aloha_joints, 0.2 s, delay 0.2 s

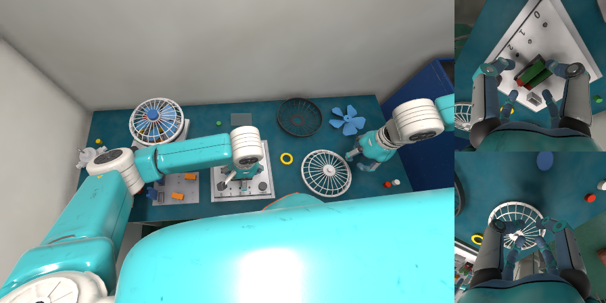R joints 74 73 -108 134 63 -58 -96, 282 -296 99, -1 0 -100, -100 1 1, 28, tips 0 -21 123, 21 0 123, 0 21 123, -21 0 123. L joints 45 22 -71 112 49 -98 -3, 288 54 61, 0 0 -100, 6 100 0, 67, tips 0 40 123, 40 0 123, 0 -41 123, -40 0 123. Torso joints 517. Base. Camera 110 109 694, 38 -3 -93, -12 -99 -2
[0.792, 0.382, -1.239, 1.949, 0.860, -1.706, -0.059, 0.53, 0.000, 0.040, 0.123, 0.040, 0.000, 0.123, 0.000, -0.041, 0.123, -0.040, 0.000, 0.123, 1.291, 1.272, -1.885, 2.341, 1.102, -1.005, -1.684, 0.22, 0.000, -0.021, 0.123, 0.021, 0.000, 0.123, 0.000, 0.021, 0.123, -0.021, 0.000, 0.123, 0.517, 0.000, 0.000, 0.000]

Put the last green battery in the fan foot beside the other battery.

[0.792, 0.382, -1.242, 1.956, 0.856, -1.710, -0.054, 0.27, 0.000, 0.025, 0.122, 0.023, 0.000, 0.121, 0.000, -0.024, 0.121, -0.023, 0.000, 0.122, 1.291, 1.272, -1.885, 2.341, 1.102, -1.005, -1.684, 0.23, 0.000, -0.021, 0.123, 0.021, 0.000, 0.123, 0.000, 0.021, 0.123, -0.021, 0.000, 0.123, 0.517, 0.000, 0.000, 0.000]
